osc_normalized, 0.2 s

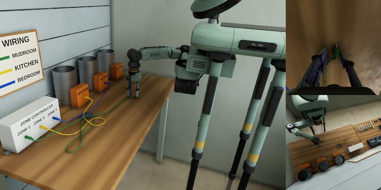R 555 -102 869, -1 0 -100, -100 5 1, 39. Base. Camera 115 1022 1432, 29 -86 -43, -94 -34 5

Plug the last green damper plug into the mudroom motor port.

[0.002, 0.003, -0.052, 0.000, 0.000, 0.000, 0.36, 0.000, 0.000, 0.000]
